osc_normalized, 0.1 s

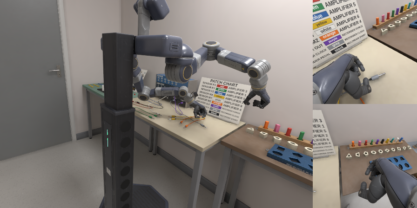R 419 -440 249, 11 43 -90, 81 -57 -17, 11, tips 17 29 106, 17 66 107, 6 43 74, -10 40 66, -22 39 60. L 490 -123 49, -12 -39 -91, -95 30 0, 11, tips 17 -29 106, 17 -65 108, 7 -44 74, -10 -40 66, -22 -39 59. Base. Camera -515 -715 496, 65 70 -30, 74 -67 6

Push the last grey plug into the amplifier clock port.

[0.000, 0.000, 0.000, 0.000, 0.000, 0.000, 0.77, 0.000, 0.000, 0.000, 0.000, 0.000, 0.000, 0.000, 0.000, 0.000, 0.000, 0.000, 0.000, 0.000, 0.000, 0.000, -0.006, -0.027, -0.062, 0.000, 0.000, 0.000, 0.76, 0.000, 0.000, 0.000, 0.000, 0.000, 0.000, 0.000, 0.000, 0.000, 0.000, 0.000, 0.000, 0.000, 0.000, 0.000, 0.000, 0.000, 0.000]
